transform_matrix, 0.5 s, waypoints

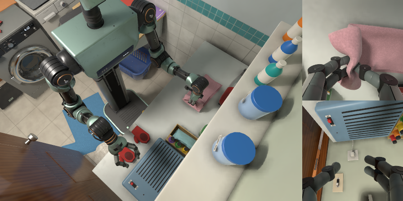R 511 -261 1143, 77 0 -64, 0 100 0, 45, tips 0 -32 145, 12 31 146, -12 30 146. L 496 283 955, 7 6 -100, -12 99 5, 1, tips 0 8 143, 12 -11 145, -12 -9 145. Base. Camera 605 -218 2033, -27 25 -93, 69 72 0
right matrix: -0.644 -0.001 0.765 0.511 0.001 1.000 0.001 -0.261 -0.765 0.001 -0.644 1.143; gripper: 0.045; thumb: 0.000 -0.032 0.145; index: 0.012 0.031 0.146; middle: -0.012 0.030 0.146
left matrix: -0.990 -0.124 0.065 0.496 -0.120 0.991 0.060 0.283 -0.072 0.052 -0.996 0.955; gripper: 0.001; thumb: 0.000 0.008 0.143; index: 0.012 -0.011 0.145; middle: -0.012 -0.009 0.145
base: 0.000 0.000 0.000

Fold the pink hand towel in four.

right matrix: -0.644 0.000 0.765 0.510 0.000 1.000 0.001 -0.260 -0.765 0.000 -0.644 1.144; index: 0.012 0.031 0.147; middle: -0.012 0.031 0.146
left matrix: -0.985 -0.116 0.124 0.494 -0.116 0.993 0.012 0.329 -0.124 -0.002 -0.992 0.986; gripper: 0.000; thumb: 0.000 -0.010 0.133; index: 0.012 0.005 0.138; middle: -0.012 0.005 0.138
